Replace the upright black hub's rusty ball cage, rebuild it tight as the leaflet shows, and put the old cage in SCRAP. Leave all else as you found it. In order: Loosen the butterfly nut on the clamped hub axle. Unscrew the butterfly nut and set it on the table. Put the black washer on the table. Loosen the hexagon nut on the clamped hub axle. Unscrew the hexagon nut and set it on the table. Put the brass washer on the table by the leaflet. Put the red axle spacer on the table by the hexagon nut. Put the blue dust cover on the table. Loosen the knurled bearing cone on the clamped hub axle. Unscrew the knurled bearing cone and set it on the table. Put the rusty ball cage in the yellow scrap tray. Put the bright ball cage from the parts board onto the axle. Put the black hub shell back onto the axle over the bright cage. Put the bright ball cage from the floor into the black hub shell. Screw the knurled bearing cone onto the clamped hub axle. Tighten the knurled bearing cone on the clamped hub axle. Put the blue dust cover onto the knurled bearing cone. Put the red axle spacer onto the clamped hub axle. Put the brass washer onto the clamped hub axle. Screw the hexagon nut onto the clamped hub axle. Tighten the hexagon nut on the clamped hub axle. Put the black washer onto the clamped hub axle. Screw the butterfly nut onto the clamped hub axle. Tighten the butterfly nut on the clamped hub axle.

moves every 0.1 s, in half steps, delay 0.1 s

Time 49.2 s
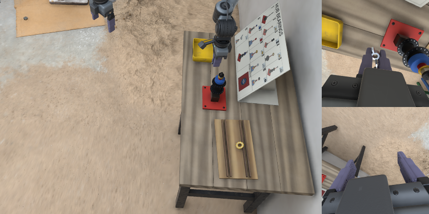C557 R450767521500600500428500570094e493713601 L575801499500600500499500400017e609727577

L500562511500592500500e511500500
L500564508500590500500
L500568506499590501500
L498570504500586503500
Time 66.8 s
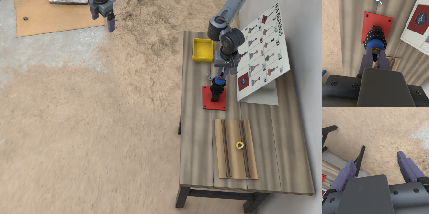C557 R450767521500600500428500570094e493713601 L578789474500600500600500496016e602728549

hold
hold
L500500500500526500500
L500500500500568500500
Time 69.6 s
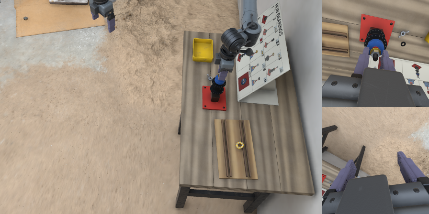C557 R450767521500600500428500570094e493713601 L577789473500600499525501597028e602728552

L501500501501606499500e495498486
L501500499501608499500e496500496
L497502500501606501500e497500500
L499500501500606500500e499500499
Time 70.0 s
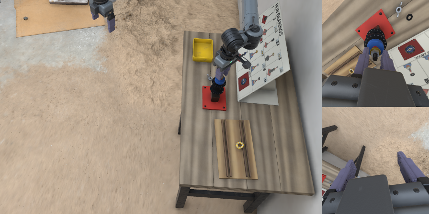C557 R450767521500600500428500570094e493713601 L578789473500600500582500557028e602728550

L500500500500608500500e500500500
L501500499500608500500e500500503
L500500500500606500500e501500501
L500500500500608500500e500500497
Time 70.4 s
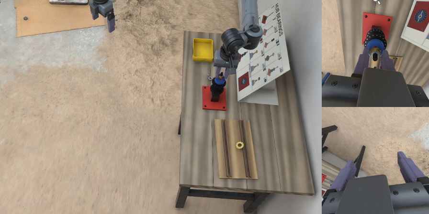C557 R450767521500600500428500570094e493713601 L578789473500600500598500480028e602728550

L500500500500608500500
L500500500500608500500e499498490
L501500499500584500500
L500500503500540500500
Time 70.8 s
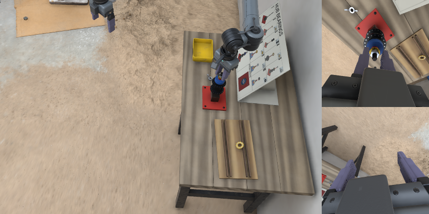C557 R450767521500600500428500570094e493713601 L578789473500600500554500416028e602728548

hold
hold
hold
L500500500501500501472
hold
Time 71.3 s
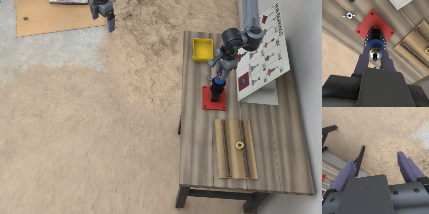C557 R450767521500600500428500570094e493713601 L578789474500600500545500411028e602728548

hold
hold
hold
hold
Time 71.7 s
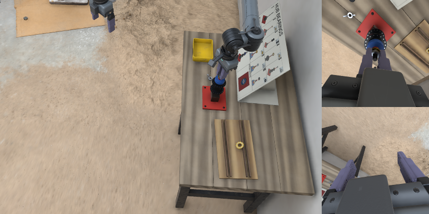C557 R450767521500600500428500570094e493713601 L578789474500600500545500411017e601728547

L500500500500474500500
L500500500500432500500
L500500500500404500500
L500500500500394500500
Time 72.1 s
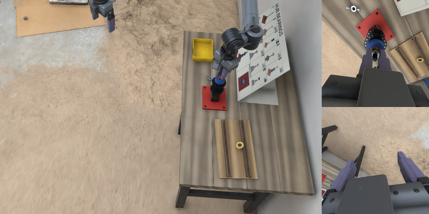C557 R450767522500600500428500570094e493713601 L578789474500600500579500438016e601728551

L500500500500392500500
L500500500500392500500
L500500500500392500500
L500500500500392500500
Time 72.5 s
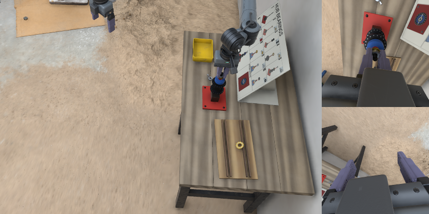C557 R450767522500600500428500570094e493713601 L578789474500600500600500505016e602729555

L500500500500394500500
L500500500500394500500
L500500500500392500500
L500500500500392500500
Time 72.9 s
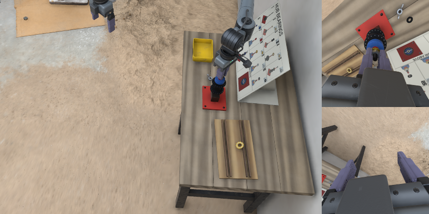C557 R450767521500600500428500570094e493713601 L578789474500600500565500576016e604729558

L500500500500394500500
L500500500500394500500
L500500500500394500500
L500500500500394500500
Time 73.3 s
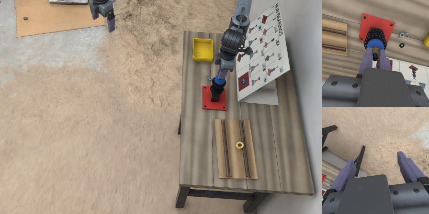C557 R450767521500600500428500570094e493713601 L578789474500600500489500599016e605729560

L499500499500392500500
L499500499500392500500
L499500499500394500500
L500500500500394500500
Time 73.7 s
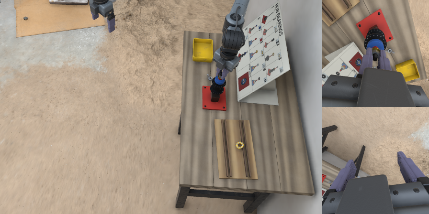C557 R450767522500600500428500570094e493713601 L578789474500600500420500560016e606729559

L500500500500392500500e496500481
L500500500500394500500
L499500499500394500500
L499500499500394500500
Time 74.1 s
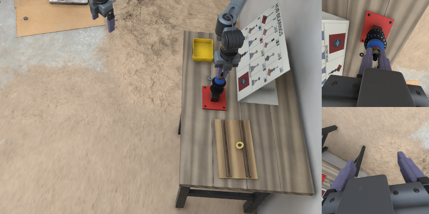C557 R450767521500600500428500570094e493713601 L578789474500600500401500483016e606729556

L500500500500392500500
L500500500500392500500
L500500500500394500500
L500500500500394500500e489498485
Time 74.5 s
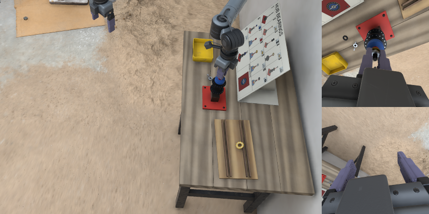C557 R450767521500600500428500570094e493713601 L578789474500600500453500412016e604728550

L500500500500392500500e495500494
L500500500500392500500e499500501
L500500500500394500500e500500500
L500500500500394500500e500500500
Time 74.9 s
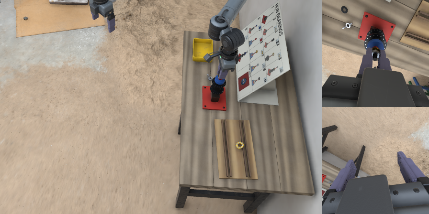C557 R450767521500600500428500570094e493713601 L578789474500600500522500403016e603728549

L500500500500392500500e500500500
L500500500500392500500e500500500
L500500500500392500500e501500501
L500500500500392500500e503500500
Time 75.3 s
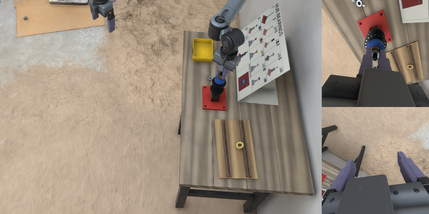C557 R450767521500600500428500570094e493713601 L578789474500600500586500449016e603728549

L500500500500418500500
L500500500500460500500e500500500
hold
hold
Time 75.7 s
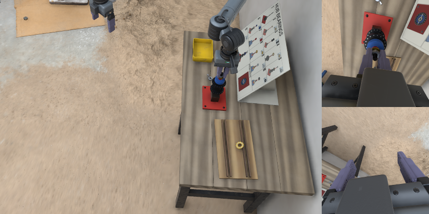C557 R450767521500600500428500570094e493713601 L578789474500600500600500495016e603728549

hold
L500500500500500500512
hold
hold
hold
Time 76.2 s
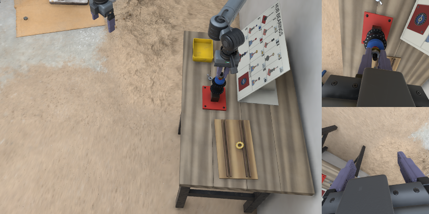C557 R450767521500600500428500570094e493713601 L578789474500600500600500495026e603728549

hold
hold
L500500500500526500500
L500500500500570500500
L500500500500600500500
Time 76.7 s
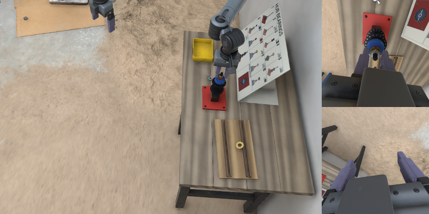C557 R450767521500600500428500570094e493713601 L578789473500600500598500480028e603728550

L500500500500608500500
L500500500500610500500
L500500500500610500500
L501500499500608500500
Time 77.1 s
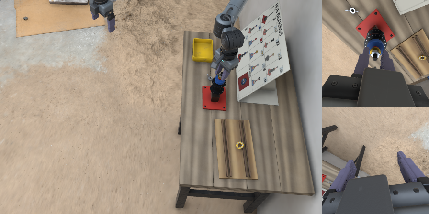C557 R450767521500600500428500570094e493713601 L577789474500600500552500414028e605729554

L500500500499610501500
L500500500499610501500
L499500501500610500500
L500500500500610500500
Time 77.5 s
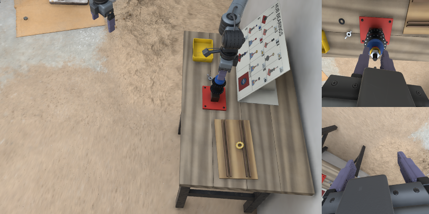C557 R450767522500600500428500570094e493713601 L577789474500600500471500404028e606729558

L500500500500610500500
L500500500500610500500
L500500500500608500500
L500500500501608501500
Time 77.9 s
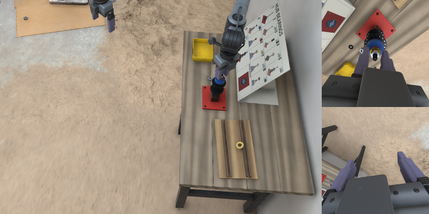C557 R450767521500600500428500570094e493713601 L578789474500600500410500457028e606729560

L500500500500610500500
L500500500500610500500
L500500500500610500500
L499500499500610500500
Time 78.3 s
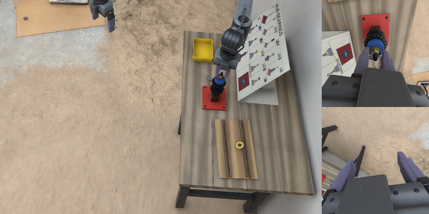C557 R450767521500600500428500570094e493713601 L578789474500600500408500538028e605729559

L500500500500610500500
L500500500500610500500e489498477
L500500500500608500500
L501500499500610500500
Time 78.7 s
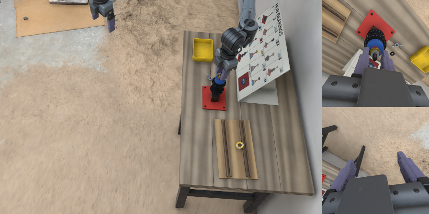C557 R450767521500600500428500570094e493713601 L577789473500600499477501597028e603729555

L500500500501610499500
L499500501501610499500
L500500500500610500500e495498486
L500500500500610500500e497500494
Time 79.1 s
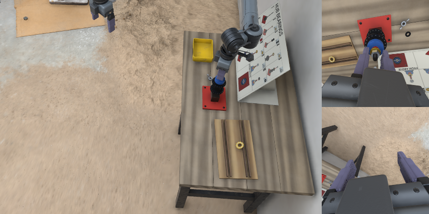C557 R450767521500600500428500570094e493713601 L578789473500600500557500582028e602728550

L500500500500608500500e496500498
L500500500500610500500e499500501
L500500500500610500500e500498500
L500500500500586500500
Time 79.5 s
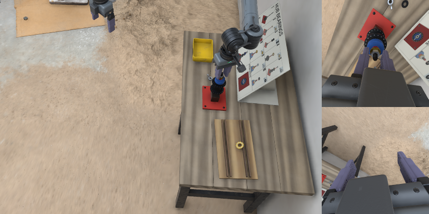C557 R450767521500600500428500570094e493713601 L578789474500600500597500524028e601728550

L500500500500542500500e500500500
hold
hold
L500500500500498500472
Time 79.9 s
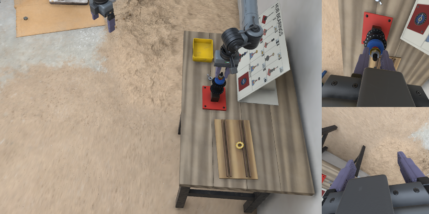C557 R450767522500600500428500570094e493713601 L578789474500600500600500495028e601728550

hold
L500500500
hold
hold
hold
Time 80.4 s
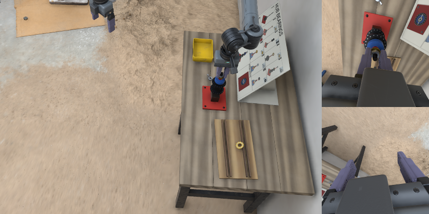C557 R450767521500600500428500570094e493713601 L578789474500600500600500495017e601728550

hold
hold
L500500500500478500500
L500500500500436500500
L500500500500406500500
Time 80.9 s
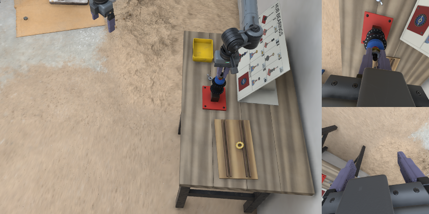C557 R450767521500600500428500570094e493713601 L578789474500600500600500502016e601728550

L500500500500398500500
L500500500500396500500
L500500500500398500500
L500500500500398500500
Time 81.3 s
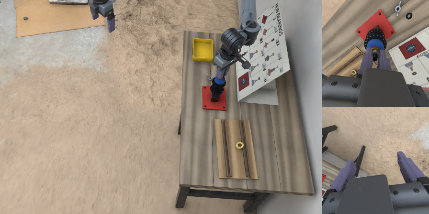C557 R450767522500600500428500570094e493713601 L578789474500600500572500569016e602729555

L500500500500398500500
L500500500500398500500
L500500500500398500500
L500500500500396500500
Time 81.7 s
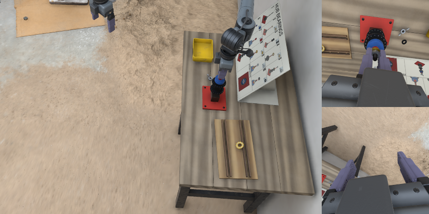C557 R450767521500600500428500570094e493713601 L578789474500600500493500600016e604729559

L500500500500396500500
L500500500500398500500
L500500500500398500500
L500500500500398500500
